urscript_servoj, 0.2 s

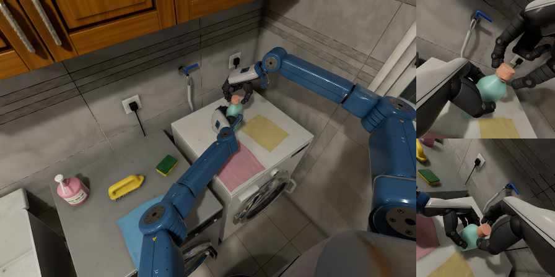R joints 63 67 -58 88 86 -58 -17, 802 -499 216, 5 -3 -100, 85 53 3, 47, tips 22 32 177, 34 101 178, 8 100 178, -14 57 94, -30 56 84. L joints 58 -16 -84 54 -8 -36 146, 805 -493 116, 23 -87 -44, -97 -25 0, 55, tips 22 -28 177, 29 -104 178, 6 -104 178, -18 -103 173, -39 -102 155. Torso joints 454. Camera 210 100 949, 51 -36 -78, -59 -81 0
servoj([1.1052, 1.1641, -1.0175, 1.5429, 1.5079, -1.0140, -0.2907]) # right
rq_move(167) # right
set_thumb([0.022, 0.032, 0.177]) # right
set_index([0.034, 0.101, 0.178]) # right
set_middle([0.008, 0.100, 0.178]) # right
set_ring([-0.014, 0.057, 0.094]) # right
set_little([-0.030, 0.056, 0.084]) # right
servoj([1.0189, -0.2719, -1.4631, 0.9499, -0.1339, -0.6352, 2.5489]) # left
rq_move(151) # left
set_thumb([0.022, -0.028, 0.177]) # left
set_index([0.029, -0.104, 0.178]) # left
set_middle([0.006, -0.104, 0.178]) # left
set_ring([-0.018, -0.103, 0.173]) # left
set_little([-0.039, -0.102, 0.155]) # left
set_torso([0.454])

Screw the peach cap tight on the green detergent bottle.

servoj([1.1132, 1.1102, -0.9808, 1.4185, 1.6944, -1.1315, -0.6723]) # right
set_thumb([0.021, 0.032, 0.177]) # right
set_middle([0.009, 0.101, 0.178]) # right
servoj([1.0190, -0.2711, -1.4628, 0.9502, -0.1327, -0.6348, 2.5484]) # left
rq_move(179) # left
set_thumb([0.023, -0.060, 0.169]) # left
set_index([0.029, -0.087, 0.175]) # left
set_middle([0.006, -0.095, 0.176]) # left
set_ring([-0.017, -0.098, 0.172]) # left
set_little([-0.039, -0.101, 0.155]) # left
